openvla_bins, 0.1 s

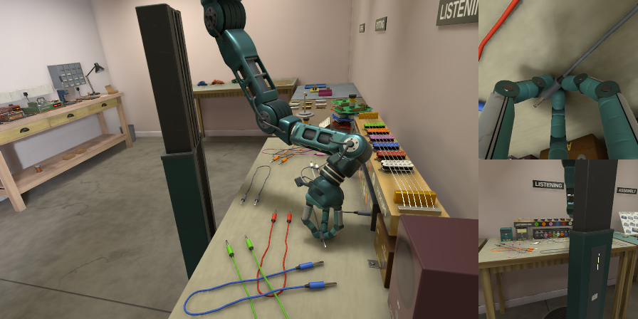R 227 197 756, 5 94 33, 99 -8 8, 12, tips 0 -16 153, 12 7 150, -11 6 151. Base. Camera 505, -10 -92 -38

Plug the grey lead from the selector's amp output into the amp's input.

128 128 128 128 128 128 0 128 129 128 127 128 128 129 127 127 128 128 128
